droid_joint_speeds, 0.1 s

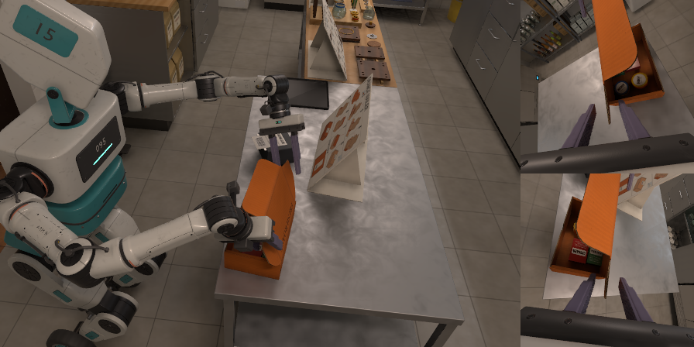R joints 94 28 -71 59 -83 79 -65, 665 -120 173, 31 47 -83, 93 3 36, 50. L joints 90 34 -62 64 -88 83 -64, 655 175 172, 33 -46 -83, -93 -3 -36, 50. Torso joints 215. Base. Camera 785 -789 1023, -16 73 -67, 96 26 5

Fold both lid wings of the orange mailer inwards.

[0.00, 0.00, 0.00, -0.02, -0.01, 0.00, -0.03, 0.92, 0.01, 0.01, -0.02, 0.06, -0.04, -0.02, 0.13, 0.92, 0.000, 0.000, 0.000, 0.00]
